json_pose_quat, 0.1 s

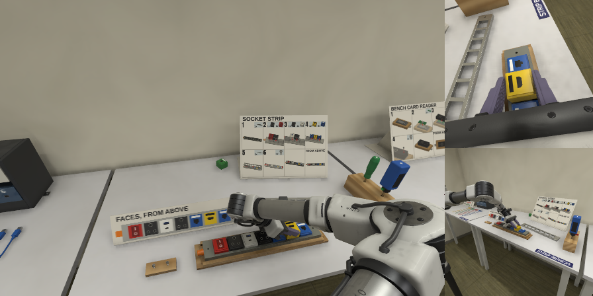R 637 -333 71, -1 -81 -59, -100 1 1, 43. Base. Camera 258 -19 646, 83 -18 -53, -21 -98 0
{"arm": {"position": [0.637, -0.333, 0.071], "rotation": [0.326, 0.628, -0.631, 0.318], "gripper": 0.043}, "base": [0.000, 0.000, 0.000]}

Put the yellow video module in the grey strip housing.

{"arm": {"position": [0.637, -0.333, 0.064], "gripper": 0.033}}
